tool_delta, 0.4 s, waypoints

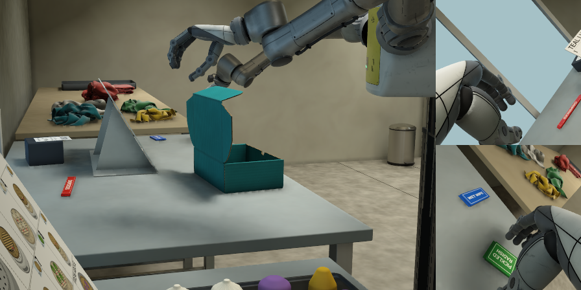R -35 304 2287, 1 100 0, -61 0 79, 82, tips 11 2 134, 25 99 135, 7 100 135, -11 100 131. L -77 70 1401, -56 83 5, 79 55 -28, 34, tips 14 -26 134, 25 -76 135, 6 -76 136, -12 -76 131. Base. Camera 1182, 0 18 98, 100 0 0

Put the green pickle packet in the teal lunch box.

R475548501500500512499t500501500i500500500m500499500r500500500 L500500500500500500501t499500500m500500500 B500500500
